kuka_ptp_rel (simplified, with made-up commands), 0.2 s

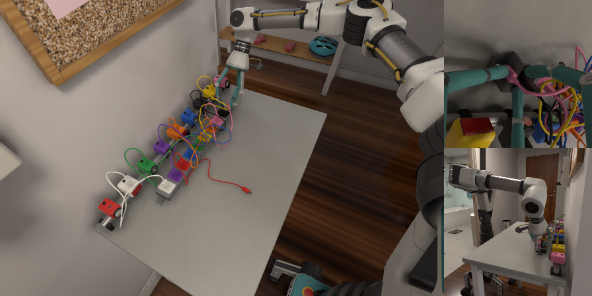R joints 102 61 -108 68 132 -78 -90, 618 -420 40, 1 56 -83, 1 83 56, 24, tips 0 -20 199, 15 8 199, -15 9 199. Torso joints 280. Base. Camera 277 201 681, 32 -53 -79, -88 -47 -4

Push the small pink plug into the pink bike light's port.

PTP_REL {A1 2.52, A2 0.37, A3 -1.99, A4 5.68, A5 -5.86, A6 1.95, A7 5.87}
GRIP(20.8)
SET_thumb({thumb_x 0.0, thumb_y 1.4, thumb_z 0.1})
